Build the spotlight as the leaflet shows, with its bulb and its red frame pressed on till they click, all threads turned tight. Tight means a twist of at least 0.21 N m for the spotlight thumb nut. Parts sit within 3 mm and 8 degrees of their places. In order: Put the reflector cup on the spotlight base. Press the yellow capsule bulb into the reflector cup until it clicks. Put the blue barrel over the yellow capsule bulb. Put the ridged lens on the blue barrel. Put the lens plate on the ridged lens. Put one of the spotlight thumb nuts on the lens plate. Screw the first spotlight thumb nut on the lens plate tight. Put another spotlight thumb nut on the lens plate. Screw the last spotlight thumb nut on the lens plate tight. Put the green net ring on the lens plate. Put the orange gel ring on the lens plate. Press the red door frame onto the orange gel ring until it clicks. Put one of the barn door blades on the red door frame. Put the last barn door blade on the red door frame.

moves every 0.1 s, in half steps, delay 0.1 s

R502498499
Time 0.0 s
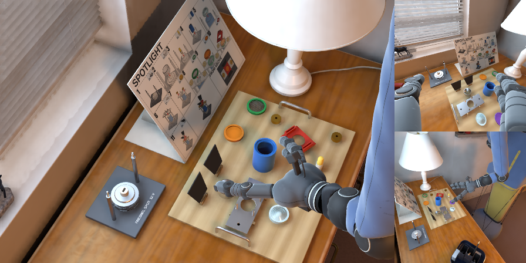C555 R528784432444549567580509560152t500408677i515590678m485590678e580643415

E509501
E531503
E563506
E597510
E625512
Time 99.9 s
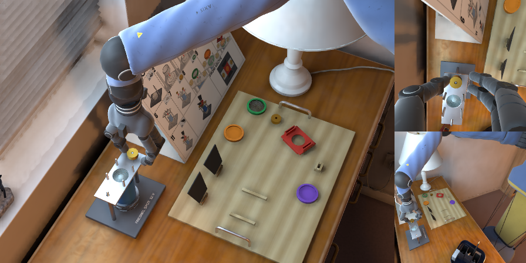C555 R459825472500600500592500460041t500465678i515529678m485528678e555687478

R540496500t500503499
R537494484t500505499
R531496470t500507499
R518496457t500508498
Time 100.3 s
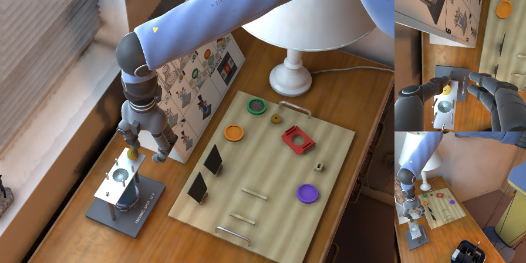C555 R467824473499600501591501460041t500464678i515529678m485528678e562685482

R502498449t500506499
R483498453t500503499
R477496466
R484494477t500499500
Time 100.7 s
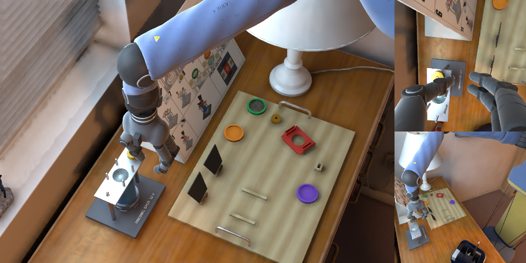C555 R466824464500600501592501460032t500473676i515529678m485528678e561685482

R497488486i500498500m500499500
R504478493500498500500
R504470498500494500500
R500474500500482500500
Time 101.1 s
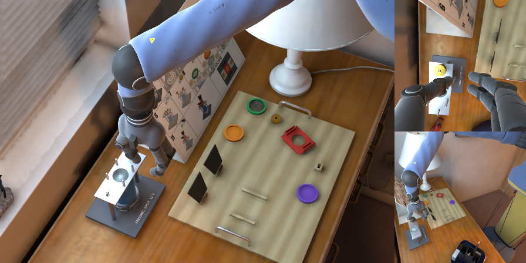C555 R465822462500600500592500461032t500472676i515527678m485527678e560684480

R496482502500468500500
R492488505500450500500e486482488
R491490506500438500500e486490488
R490492508500426500500e490506493
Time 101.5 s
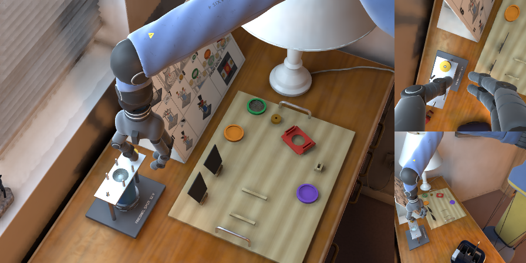C555 R464819463500600500598500482032t500472676i515527678m485527678e559680480

R490494508500420500500e488504492
R489494510500414500500e479488484
R489498510500406500500e472480477
R486496510499400502500e470472473
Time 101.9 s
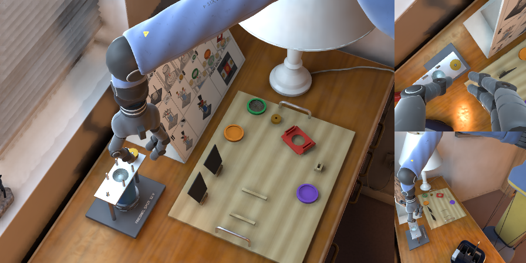C555 R462819465500600500592500538032t500472676i515527678m485527678e557678478

R486496510500396500500
R487496513500394500500
R487496513499394502500
R490496512499402502500e476488477
